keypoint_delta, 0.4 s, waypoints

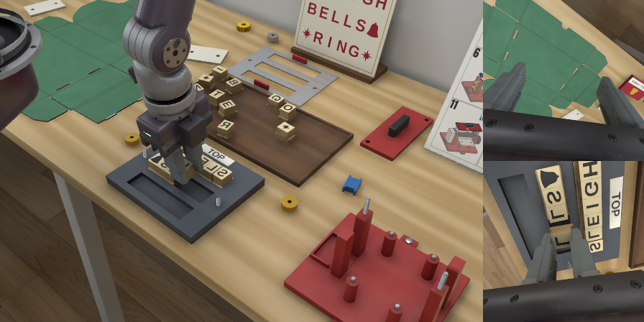R -88 540 599, 8 99 9, 66 -12 74, 23. L -503 344 932, 0 100 0, -95 0 30, 94. Base. Camera 1396, -1 66 75, 100 1 0

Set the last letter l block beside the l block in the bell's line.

R500503500515497517485502483 L500500500500500500500500500 B500500500
